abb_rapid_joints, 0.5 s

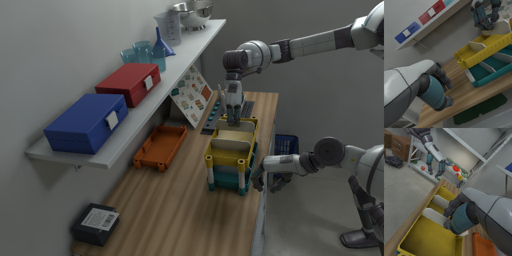R joints 89 40 -59 101 82 -69 -17, 733 -59 208, 2 2 -100, 35 93 3, 0, tips 21 49 153, 34 67 154, 9 68 154. L joints 77 72 -65 125 35 -44 50, 678 267 152, 27 -8 -96, -91 30 -28, 21, tips 21 -38 153, 33 -78 154, 9 -79 155. Torso joints 452. Base. Camera 870 963 883, 4 -83 -55, -99 3 -12
T_ROB_R: MoveAbsJ [89.2,40.4,-58.9,101.1,82.5,-68.6,-17.4], vmax, fine, tool0;
T_ROB_R: g_MoveTo 0.0;
T_ROB_R: Set_thumb [20.9,48.6,153.1];
T_ROB_R: Set_index [33.9,67.3,154.2];
T_ROB_R: Set_middle [8.6,67.9,154.0];
T_ROB_L: MoveAbsJ [77.0,72.5,-65.4,124.9,35.4,-44.1,50.0], vmax, fine, tool0;
T_ROB_L: g_MoveTo 20.6;
T_ROB_L: Set_thumb [21.3,-37.5,153.3];
T_ROB_L: Set_index [33.3,-78.3,154.5];
T_ROB_L: Set_middle [9.1,-78.7,154.8];
Set_torso [451.5];
Set_base [0.0,0.0,0.0];

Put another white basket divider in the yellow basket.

T_ROB_R: MoveAbsJ [88.4,40.4,-59.1,101.0,81.9,-67.9,-17.8], vmax, fine, tool0;
T_ROB_R: Set_thumb [22.1,65.3,147.0];
T_ROB_R: Set_index [31.3,59.4,151.4];
T_ROB_R: Set_middle [7.8,58.5,149.4];
T_ROB_L: g_MoveTo 20.9;
T_ROB_L: Set_thumb [21.2,-37.7,153.3];
T_ROB_L: Set_middle [9.0,-78.8,154.8];
Set_base [0.2,0.0,0.0];
